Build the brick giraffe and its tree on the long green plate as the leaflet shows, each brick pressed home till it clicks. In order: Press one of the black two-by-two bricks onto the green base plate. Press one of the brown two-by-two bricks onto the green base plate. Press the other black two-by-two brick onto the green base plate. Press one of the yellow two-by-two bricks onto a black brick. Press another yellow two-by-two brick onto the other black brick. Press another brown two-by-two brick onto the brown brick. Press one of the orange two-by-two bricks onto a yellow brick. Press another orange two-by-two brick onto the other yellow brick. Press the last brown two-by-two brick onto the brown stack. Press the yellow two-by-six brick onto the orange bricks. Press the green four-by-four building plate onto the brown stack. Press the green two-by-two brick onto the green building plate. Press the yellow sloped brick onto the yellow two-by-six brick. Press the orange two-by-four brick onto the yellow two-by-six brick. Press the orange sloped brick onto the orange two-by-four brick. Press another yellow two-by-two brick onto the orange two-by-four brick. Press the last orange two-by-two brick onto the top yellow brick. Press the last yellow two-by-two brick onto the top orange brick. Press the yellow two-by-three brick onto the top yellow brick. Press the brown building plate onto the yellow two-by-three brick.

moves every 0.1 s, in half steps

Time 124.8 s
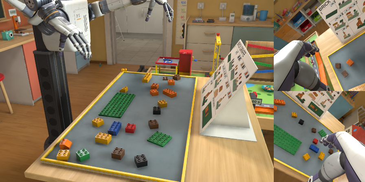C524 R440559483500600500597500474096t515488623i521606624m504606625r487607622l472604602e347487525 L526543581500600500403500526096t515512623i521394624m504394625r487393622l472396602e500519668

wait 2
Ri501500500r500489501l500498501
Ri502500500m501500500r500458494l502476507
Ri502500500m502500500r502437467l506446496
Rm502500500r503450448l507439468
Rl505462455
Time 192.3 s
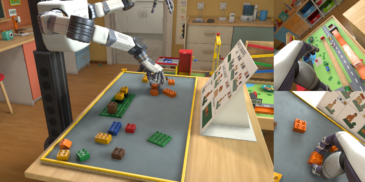C524 R520619552500600500593500462026t515527624i524568625m506568625r490540564l479539557e443540505 L538542670500600500403500526096t515512623i521394624m504394625r487393622l472396602e480533741

Rt503531487i498482494m499483493r500500497l501501497
R498500500t503531488
Rr500500497l500500498
Rr500500497l500500498
R500492500
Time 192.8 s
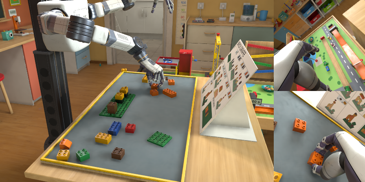C524 R520619552500600500593500462026t515527624i524568625m505568625r490540559l479540553e443540505 L538542670500600500403500526096t515512623i521394624m504394625r487393622l472396602e480533741

R500476500
R483456491r500501498l500501498
R454438475500498500500
R425434459500494500500
R403446447500490502500r499501499l500501499
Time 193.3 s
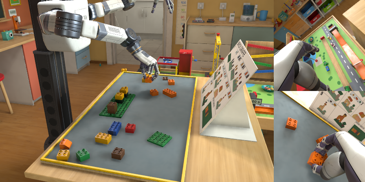C524 R510606547501600500594499465026t515527624i524568625m505568625r491541557l479541551e433535499 L538543670500600500403500526096t515512623i521394624m504394625r487393622l472396602e480533741

R394462443500488502500
R392472440502488502500e361500452
R396478443502490500500r500502499
R402486445500490500500
R423500451
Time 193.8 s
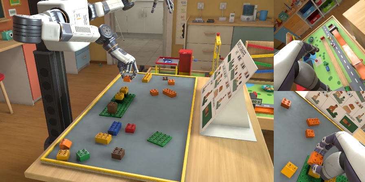C524 R486601534501600500596499473026t515527624i524568625m505568625r490543556l478541551e399536488 L538543670500600500403500526096t515512623i521394624m504394625r487393622l472396602e480533741

R461518459500496502500
R490526471
R503522484
R502512494
hold
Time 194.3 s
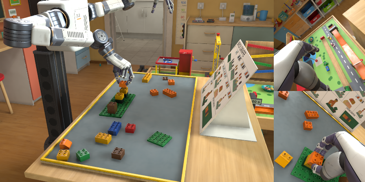C524 R481605527500600500597500475026t515527624i524568625m505568625r490543556l478541551e389540487 L538543670500600500403500526096t515512623i521394624m504394625r487393622l472396602e480533741

hold
hold
hold
R502506498500498500500
R502512494
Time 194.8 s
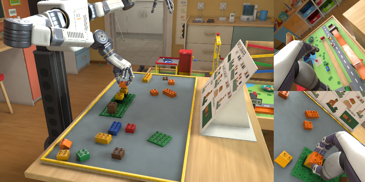C524 R481605527500600500597500475026t515527624i524568625m505568625r490543556l478541551e389540487 L538542670500600500403500526096t515512623i521394624m504394625r487393622l472396602e480533741

R503514492500498500500
R502512494
R502514498
R500518502
R498526502
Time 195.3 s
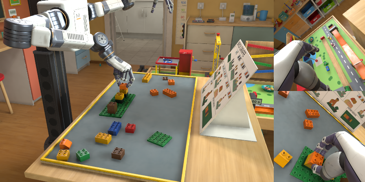C524 R482607526500600500597500476026t515527624i524567625m505567624r490543556l478541551e390540487 L537542670500600500403500526096t515512623i521394624m504394625r487393622l472396602e480533741

R496532502
R494530502t504533487i498484495m500485494
R494528502
hold
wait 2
R498516500t502517495i499492498m500492498
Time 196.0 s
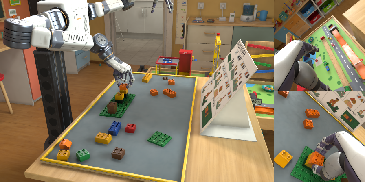C524 R482608526502600499597498476025t514527624i524567625m505567624r490543556l478541551e390541487 L537542670500600500403500526096t515512623i521394624m504394625r487393622l472396602e480533741

R500508500t500499500i500499500m500499500
R500504500t500498500i500502500m500502500
R500500500t500497500i500504500m500504500
Rt501491500i500509500m500509500r500499502l500499501
R500492500t501491500i500509500m500509501r500498506l501498505
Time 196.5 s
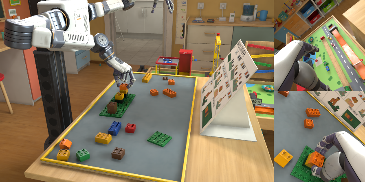C524 R482609526500600500597500476032t514523624i524570625m505570624r490543556l478541551e390541487 L538543670500600500403500526096t515512623i521394624m504394625r487393622l472396602e480533741

R500480500t501495500i500504500m501504501r500499504l500499504
R506462502500504500500r500497504l500499503
R528440506500526500500r500499505l500499504e538472501
R555428512500548500500e592452508
R581452516500566500500t500501500r500501503l501500504
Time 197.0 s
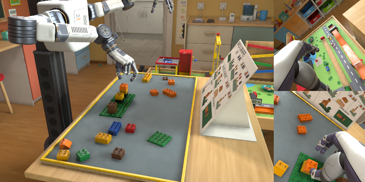C524 R487598527500600500592500461045t515517624i524576625m506576625r490540564l478539558e397536488 L537542670500600500403500526096t515512623i521394624m504394625r487393622l472396602e480533741

R595490519500574500500r500500502l501500502
R599526521500578500500
R595540521498576500500
R589552518498570500500
R581554518498560500500
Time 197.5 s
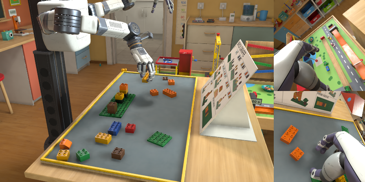C524 R510602532500600500551500414044t515517624i524576625m506576625r490540566l479539560e436532501 L538542670500600500403500526096t515512623i521394624m504394625r487393622l472396602e480533741

R557544512500538500500
R532530506500518498500
R512512501
hold
R500500500500500500500
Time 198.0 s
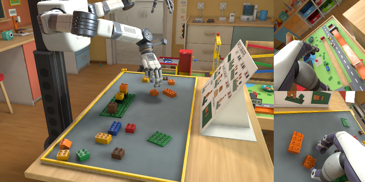C524 R518609534500600500534500406044t515517624i524576625m506576625r490540566l479539560e447536508 L538542670500600500403500526096t515512623i521394624m504394625r487393622l472396602e480533741

hold
hold
R498518498
R498534496
R500546496e504514502
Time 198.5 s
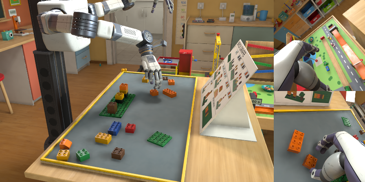C524 R518612533500600500534500406044t515517624i524576625m506576625r490540566l479539560e447538508 L538542670500600500403500526096t515512623i521394624m504394625r487393622l472396602e480533741

R502542498
R500532500
R498518500
R500508500
hold
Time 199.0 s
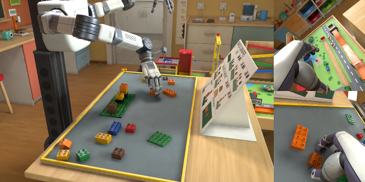C524 R518619533500600500534500406044t515517624i524576625m506576625r490540566l479539560e448540509 L538542670500600500403500526096t515512623i521394624m504394625r487393622l472396602e480533741

hold
hold
Rt500505500i500496500m500496500
hold
Rm500496500
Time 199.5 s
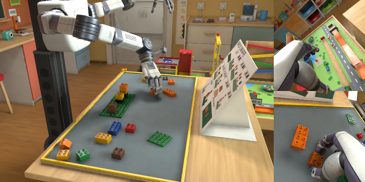C524 R518619533500600500534500406038t515521624i524573625m506573625r490540566l479539560e448540509 L538542670500600500403500526096t515512623i521394624m504394625r487393622l472396602e480533741

R500500498t500503500i500497500m500496500
Rt500503500i500497500m500496500
Rt500503500m500496500
Rt500503500i500497500m500496500
Rt500499500m500501500
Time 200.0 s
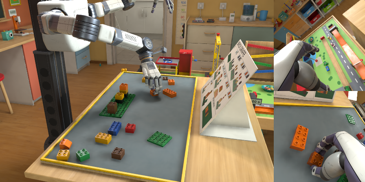C524 R518619533500600500534500406030t515524624i524569625m506568625r490540566l479539560e448540509 L538542670500600500403500526096t515512623i521394624m504394625r487393622l472396602e480533741

Ri500497501m500501500
Ri500497501
Ri500501500
Rt501513497i499496498m500494498r500500499l500501499
Rt502526493i499489496m499488496r500500497l500500497
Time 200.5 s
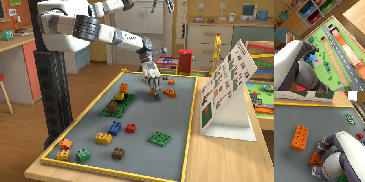C524 R518619533500600500534500406028t515525624i523568625m506568625r490540566l479539559e448540509 L538542670500600500403500526096t515512623i521394624m504394625r487393622l472396602e480533741

Rt503533488i498484495m499484494l501500497
Ri498484495r500500497l501500497
R500500502i498483495r500500497l501501497
Rr500500497
Rm500484494r500500497l500500498
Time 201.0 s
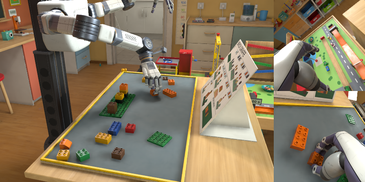C524 R518619533500600500534500406026t515527624i524567625m506567625r490540561l479540554e448540509 L538542670500600500403500526096t515512623i521394624m504394625r487393622l472396602e480533741

R500496500r500500497l500500498
R498482500
R494462494500496500500
R474434472500482500500r499501498l500501499
R450416446500464500500
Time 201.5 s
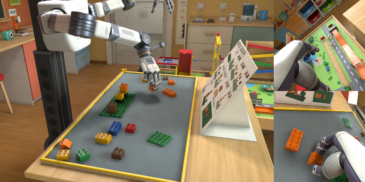C524 R517612531500600500538500408026t515527624i524567625m507567625r490540558l479540552e444537506 L538543670500600500403500526096t515512623i521394624m504394625r487393622l472396602e480533741

R420420432500444500500
R400442435500430500500r500502499l500501499
R387462450500422500500
R382476466500424500500
R380490472500428502500
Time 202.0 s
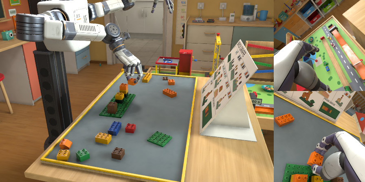C524 R492598518500600500582500443026t515527624i524567625m507567625r490542556l478542551e401535488 L538542670500600500403500526096t515512623i521394624m504394625r487393622l472396602e480533741

R388504474500438500500
R426524475500456500500
R469542478500474500500
R499538484
R505522490
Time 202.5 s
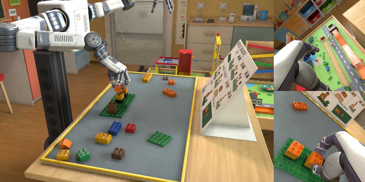C524 R477604512501600500597499474026t515527624i524567625m507567625r490542556l478542551e376544489 L538542670500600500403500526096t515512623i521394624m504394625r487393622l472396602e480533741

R502508496500500502500
Rt504531488r500501499
hold
hold
R502506496500502500500
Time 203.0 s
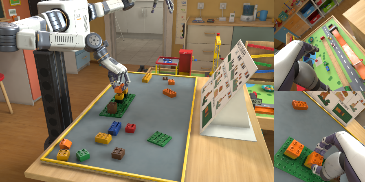C524 R477605512500600500597500474026t515527624i524567625m507567625r490543556l478542551e377543489 L538543670500600500403500526096t515512623i521394624m504394625r487393622l472396602e480533741

R503512492500504500500
R503514492
R502512494
R502514496
R500520500
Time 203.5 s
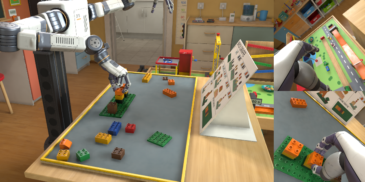C524 R478607511500600500596500472026t515526624i524566625m507567625r490543556l478542551e378543488 L538542670500600500403500526096t515512623i521394624m504394625r487393622l472396602e480533741

R496526502
R496530502
R494530502
hold
hold
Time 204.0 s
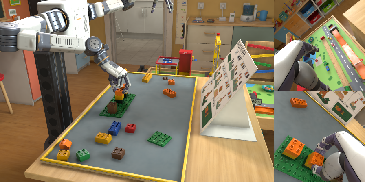C524 R478608511501600499596498472025t514526624i524566625m507567624r490543556l478542551e378544488 L537542670500600500403500526096t515512623i521394624m504394625r487393622l472396602e480533741

R498516500t503525492i498489497m499489496
R498506500t501509498i499496499m500496499
R500502500t500499500i500501500m500501500
R500500500t500497500i500503500m500503500
Rt500496500i500505500m500505500
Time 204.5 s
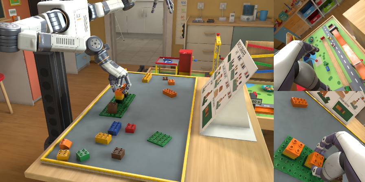C524 R478608511500600500596500472031t514523624i524569625m507569624r490543556l478542551e378544488 L538543670500600500403500526096t515512623i521394624m504394625r487393622l472396602e480533741

R500496500t501492500i500509500m500509500r500498504l500499504
R500482498i500507500m500506500r500499503l500499503
R501464490500504500500t501496500i500504500m499503500r500498507l501498506
R503454452500518500500m499500501r500499504l500499503
R504452410500536498500l500500503
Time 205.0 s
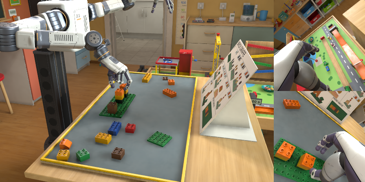C524 R478601505500600500594500465045t515516624i524576625m506576625r490540562l478539557e377543489 L538542670500600500403500526096t515512623i521394624m504394625r487393622l472396602e480533741

R504466378500554500500r500500502l500500502
R505484364500564500500
R508498360500572500500t500501501r500500502
R508502358500576500500r500500502l501500501e542480495 Le498500500
R506506360498580500500
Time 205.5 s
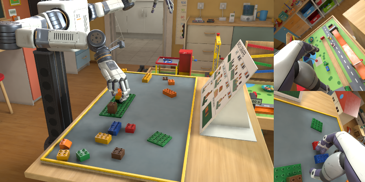C524 R480598472500600501559501419044t515517625i524576625m506576625r490540565l479539559e380542488 L538542670500600500403500526096t515512623i521394624m504394625r487393622l472396602e480533741

R506508358498582500500
R506518360498584502500
R508522360498580502500
R507526370498572500500
R506526378498564500500
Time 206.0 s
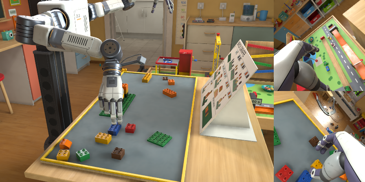C524 R481603438500600501497501400044t515517625i524576625m506576625r490540566l479539559e401538488 L538543670500600500403500526096t515512623i521394624m504394625r487393622l472396602e480533741

R505524394498552500500e607504521
R506522412498540502500
R505520424496530502500
R504518440496522502500
R503516460498514500500
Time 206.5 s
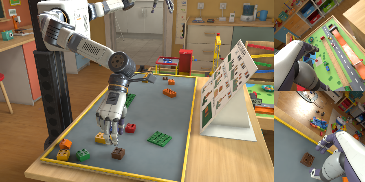C524 R482608418500600501468501405044t515517625i524576625m506576625r490540566l479539559e425542495 L538543670500600500403500526096t515512623i521394624m504394625r487393622l472396602e480533741

R501512480
R501508492
hold
hold
hold
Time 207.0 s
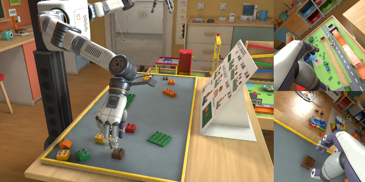C524 R482609417500600500467500406044t515517625i524576625m506576625r490540566l479539559e430546497 L538542670500600500403500526096t515512623i521394624m504394625r487393622l472396602e480533741

R502516500500502500500
R502534500
R502546500500502500500
R500544500
R500532500
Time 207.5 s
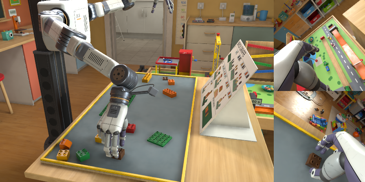C524 R482617417500600500465500406044t515517625i524576625m506576625r490540566l479539559e434551499 L538543670500600500403500526096t515512623i521394624m504394625r487393622l472396602e480533741

R500518500
hold
hold
hold
Rt500506500i500496501m500495500
hold
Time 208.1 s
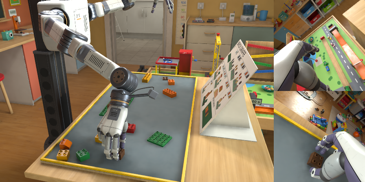C524 R482619417500600500465500406039t515520625i524575626m506573626r490540566l479539559e435553500 L538542670500600500403500526096t515512623i521394624m504394625r487393622l472396602e480533741

Ri500495500m500495500
Rt500505500i500493500m500495500
Rt500505500i500494500m500495500
Rt500505500i500494500m500495500
Rt500507498i500496499m500497499
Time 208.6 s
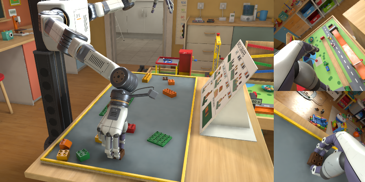C524 R482619417500600500465500406029t515524625i524568626m506568626r490540566l479539559e435553500 L538542670500600500403500526096t515512623i521394624m504394625r487393622l472396602e480533741

Rt501520494i499491497m500492496r500500498l500500498
Rt503532488i498485495m500486494r500500497
Rt504534486i498483494m499484493l500500497
Ri497482494m499483493r500500497
Rt504533487r500500497l501501498
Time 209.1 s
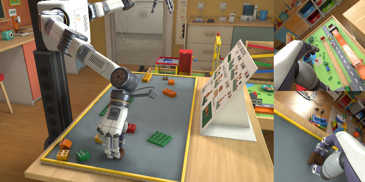C524 R482619417500600500465500406026t515527624i524567625m506567625r490540562l479540556e435553500 L538542670500600500403500526096t515512623i521394624m504394625r487393622l472396602e480533741

Rl501501498
Rr500500497l501501498
R500498500
R500484502r500501497l500500498
R500466506
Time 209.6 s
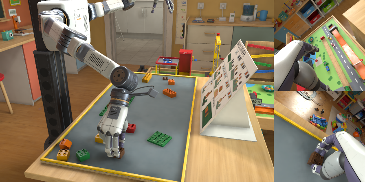C524 R482617417500600500465500406026t515527624i523567625m506567625r491541558l479541553e434552500 L538543670500600500403500526096t515512623i521394624m504394625r487393622l472396602e480533741

R497460520500492500500l500500498
R494466534500484500500
R491472543500478500500r499501499l500501499
R491472545500478500500
R492472552500476500500
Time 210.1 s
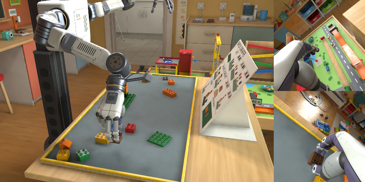C524 R480609426500600500479500402026t515527624i523567625m506567625r490542556l478541551e417540491 L538542670500600500403500526096t515512623i521394624m504394625r487393622l472396602e480533741

R489474567500460500500
R486476589502442500500
R481478605502428500500
R482478611502420500500
R482482615502416500500
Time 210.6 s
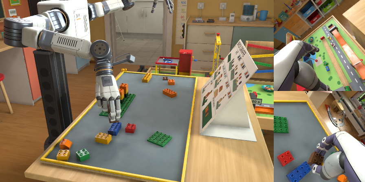C524 R477603449500600500533500405026t515527624i523567625m506567625r490542556l478542551e390539487 L538542670500600500403500526096t515512623i521394624m504394625r487393622l472396602e480533741

R482484615502412500500
R482488617502412500500
R480490621502412500500
R479492623502416500500
R479496623502422500500e447522516
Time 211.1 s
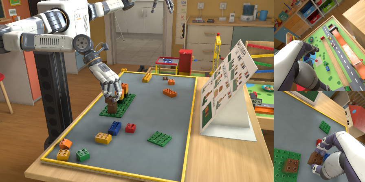C524 R472600475500600499584500445026t515527624i523567625m506567625r490542556l478542551e368546490 L538542670500600500403500526096t515512623i521394624m504394625r487393622l472396602e480533741

R487506599502438500500e471516510
R498522560502460500500e490512505
R505528520502480500500e504502498
R506522502502492500500
R502514496
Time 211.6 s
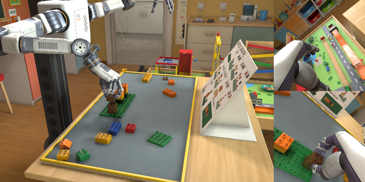C524 R471604489500600500597500474026t515527624i523567625m506567625r490542556l478542551e365548492 L538543670500600500403500526096t515512623i521394624m504394625r487393622l472396602e480533741

R502504498
hold
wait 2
R500506496500498500500
R503512492
R503516492500498500500
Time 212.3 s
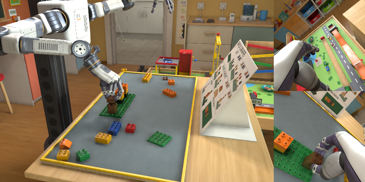C524 R471605488500600500597500475026t515527624i523567625m506567625r490542556l478542551e366547491 L538542670500600500403500526096t515512623i521394624m504394625r487393622l472396602e480533741

R504514494
R502516498
R500520500
R496528502
R494532502
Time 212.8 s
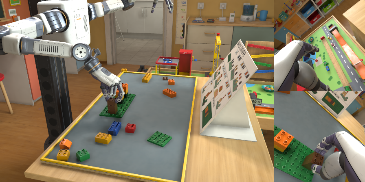C524 R472608488501600500597499476025t515527624i523567625m506567625r490542556l478542551e366547491 L537542670500600500403500526096t515512623i521394624m504394625r487393622l472396602e480533741

R494530502
hold
hold
R498518502t503526491i499487496m500488496r500501499
R500508500t501509498i500496499m500496499r500501500
R500504500t500499500i500501500m500501500r500499500
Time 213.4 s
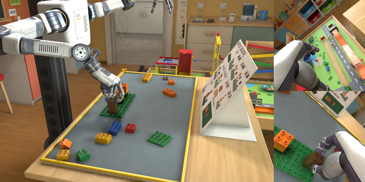C524 R472608488501600500597499475026t514526624i523567625m506567625r490542556l478542551e366547491 L537543670500600500403500526096t515512623i521394624m504394625r487393622l472396602e480533741

R500500500t500497500i500503500m500503500r500499500
Rt500496500i500505500m500505500
R500496500t500491500i500510500m500510500r500500503l500499501
R500482502t500493500i500507500m500507500r500499504l501498505
R503466508t500496500i500503500m500503500r500499507l500499504
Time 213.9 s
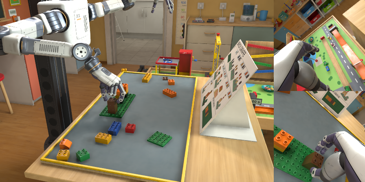C524 R472607488500600500597500476045t514517624i523577625m506577625r490541559l478540553e366547491 L538542670500600500403500526096t515512623i521394624m504394625r487393622l472396602e480533741

R517454541l500499503
R533452578r500500504l500500502
R547466607t501501500i501500500r500500502
R550484620500502500500r500500502l500500502
R551496626e597462489
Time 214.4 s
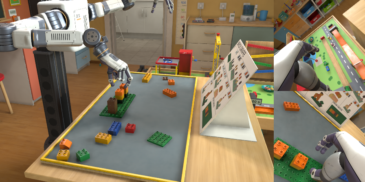C524 R480598507500600500597500475044t515517624i524576625m506576625r490540565l478540557e377543489 L538542670500600500403500526096t515512623i521394624m504394625r487393622l472396602e480533741

R551498626500502500500l500500502e611454492
R552500622500504500500r500500501
R552506624l501500501
R551512626
R550514624500502500500e640472534
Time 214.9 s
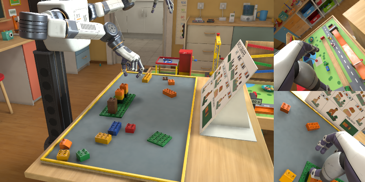C524 R493599538500600500596500473044t515517624i524577625m506576625r490540566l479540559e408533490 L538543670500600500403500526096t515512623i521394624m504394625r487393622l472396602e480533741

R550518624e645478550
R550522622500502500500e642486564
R550524622502502500500
R550526622
R546526613500502498500
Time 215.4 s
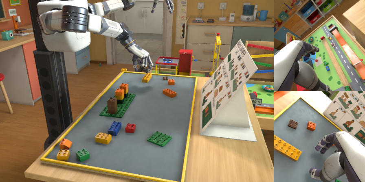C524 R505604568499600500596501472044t515517624i524577625m506576625r490540566l479540559e442531505 L538543670500600500403500526096t515512623i521394624m504394625r487393622l472396602e480533741

R539526601
R527520568
R514514535
R503508510
hold
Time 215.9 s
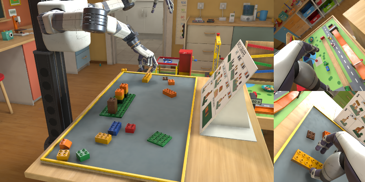C524 R511609583500600500596500471044t515517624i524577625m506576625r490540566l479540559e455534518 L538542670500600500403500526096t515512623i521394624m504394625r487393622l472396602e480533741

hold
hold
R502518502
R504536502
R502548502500498500500
